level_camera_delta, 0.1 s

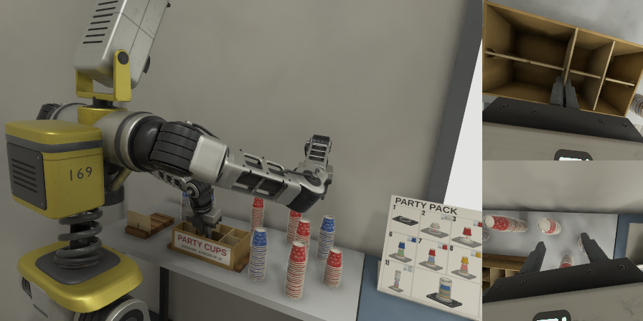R 272 332 1004, 7 92 40, 98 0 -18, 69. L -83 486 932, 13 95 28, 90 0 -44, 2. Base. Camera 555, 2 22 98, 100 -7 0

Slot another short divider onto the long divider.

R500500500 L501507499500500500498 B500500500
